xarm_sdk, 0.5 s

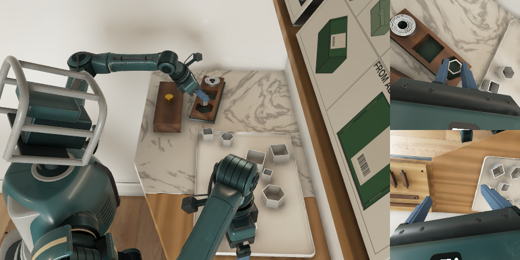R 370 -300 247, 0 0 -100, 0 100 0, 110. L 532 425 90, 62 1 -79, 4 -100 1, 27. Base. Camera 162 -763 986, 21 73 -65, 96 -27 0
right.set_servo_cartesian([370.1, -300.4, 246.9, 180.0, 0.0, 180.0])
right.set_gripper_position(850)
left.set_servo_cartesian([531.8, 425.0, 90.3, 178.9, -38.0, 2.9])
left.set_gripper_position(210)
base.move(0.0, 0.0, 0.0)

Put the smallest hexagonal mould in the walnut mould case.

left.set_servo_cartesian([532.6, 425.7, 72.7, 178.9, -38.0, 3.4])
left.set_gripper_position(136)
